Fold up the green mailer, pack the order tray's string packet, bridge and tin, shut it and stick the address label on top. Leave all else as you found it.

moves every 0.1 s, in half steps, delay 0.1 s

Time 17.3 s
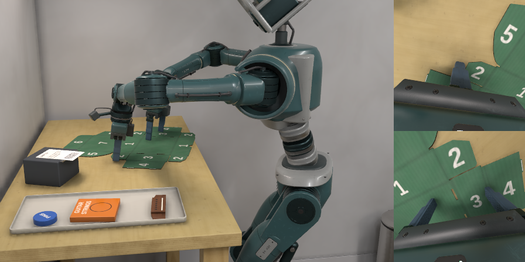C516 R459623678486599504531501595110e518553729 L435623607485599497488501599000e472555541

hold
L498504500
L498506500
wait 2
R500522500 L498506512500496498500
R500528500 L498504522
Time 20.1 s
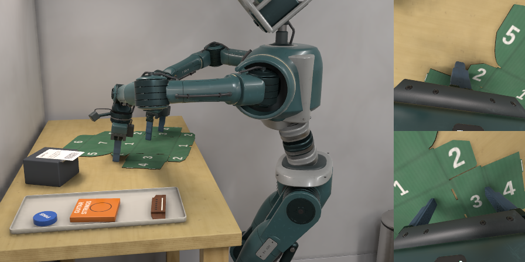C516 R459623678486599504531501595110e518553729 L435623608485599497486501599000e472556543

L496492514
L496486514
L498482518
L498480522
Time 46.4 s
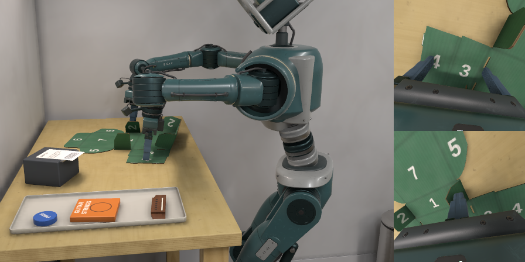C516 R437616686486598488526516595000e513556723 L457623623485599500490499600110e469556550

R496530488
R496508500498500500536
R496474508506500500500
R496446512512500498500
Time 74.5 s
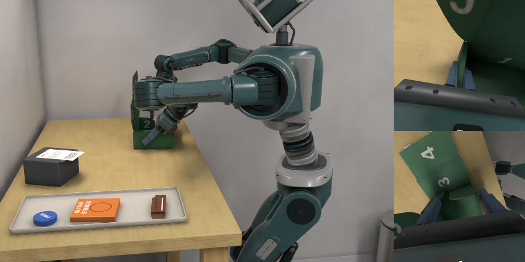C516 R468612692498600502599503486087e527552738 L453619639430571497495500600009e467563572

hold
hold
L498540504
hold
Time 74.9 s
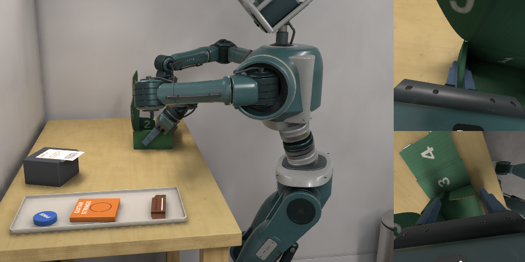C516 R468612692498600502599503486087e527552738 L454619639430572497495500600009e467563572

hold
hold
L498544504
L498546504
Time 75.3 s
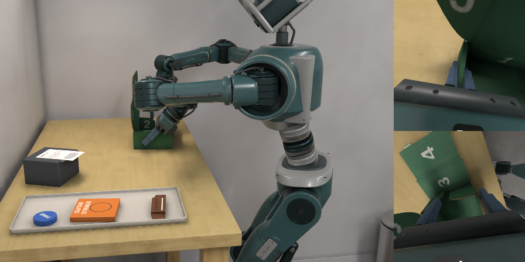C516 R468612692498600502599503486087e527552738 L454619639431572497495500600009e467563572

L498546504
L498546504
hold
hold
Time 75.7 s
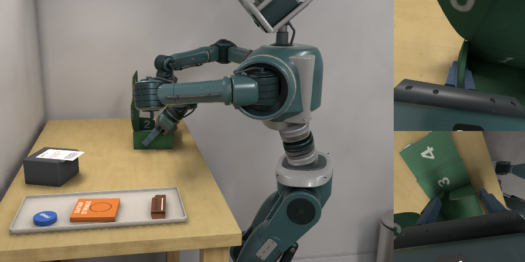C516 R468612692498600502599503486087e527552738 L454619639431572497495499600009e467564572

R500512502
R498510502
hold
hold
hold
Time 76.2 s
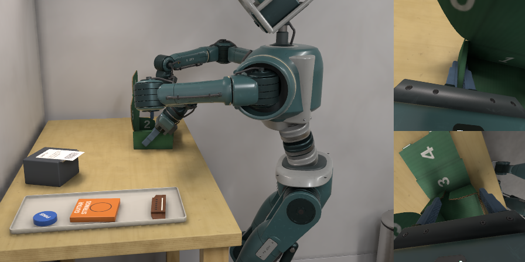C516 R468611692498600502599502486087e527552738 L454619639431573497495500600009e467564572

hold
hold
L498544502
hold
hold
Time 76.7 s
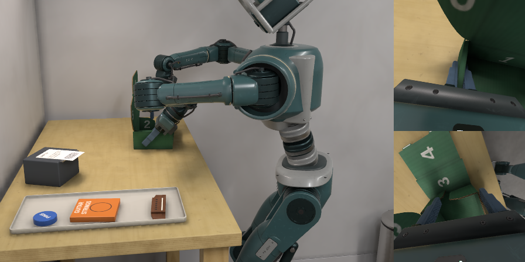C516 R468611692499600502599502486087e527552738 L454619639432573497495499600009e467564572

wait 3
L498546500
L498548500
hold
hold
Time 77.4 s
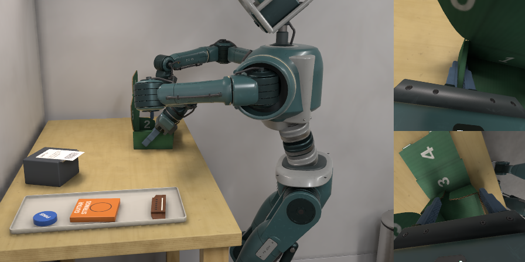C516 R468611692499600502599502486087e527552738 L454619639432573497495499600009e467564572

hold
L498522500498502502508
L498500500500500500500
L498488502500500504500
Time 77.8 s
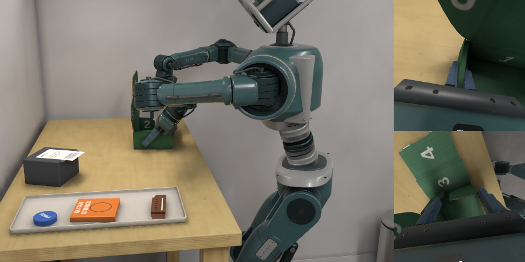C516 R468611692499600502599501486087e527552738 L454620639433574497495499600011e467563572

R500510502500502496504 L496484502498500508500
R500508502 L498488500
R498508500 L498496500
hold
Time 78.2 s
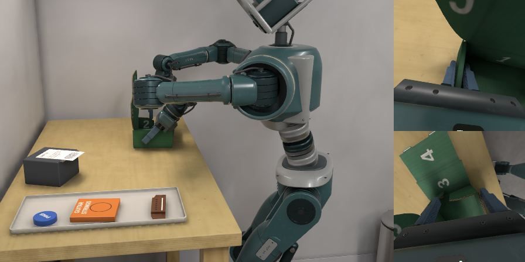C516 R467611692499600502599501485090e527552738 L454617639431573497495500600017e467562572

hold
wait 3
L500504498
hold
hold
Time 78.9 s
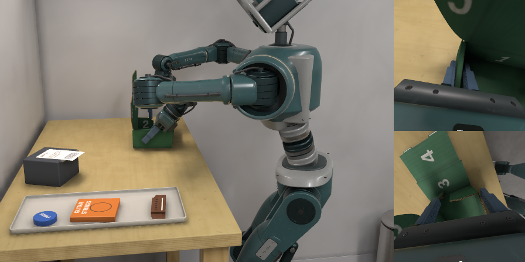C516 R467611692499600502599501485090e527552738 L454617639431572497495500600017e467562572

hold
R502506500500500498503
R502502500
R500500500
R498500500
